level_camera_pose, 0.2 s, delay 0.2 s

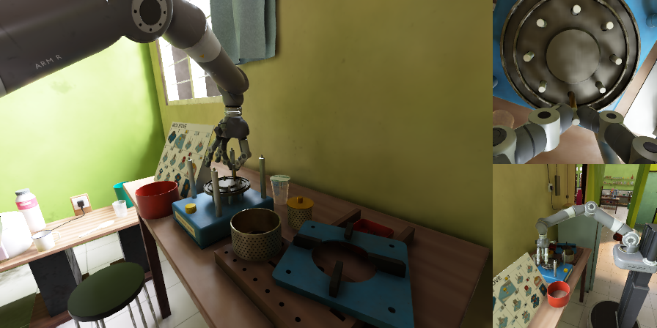R -62 226 768, -8 100 4, -86 -9 51, 0, tips 0 -13 174, 30 94 176, 0 11 177, -30 95 176. Base. Camera 400, -2 28 96, 100 7 0
R485557442492600504414491551000t500500500i500500500m500500500r500500500 B500500500

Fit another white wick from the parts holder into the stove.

R485558442492600504414491551000t500526486m500459473
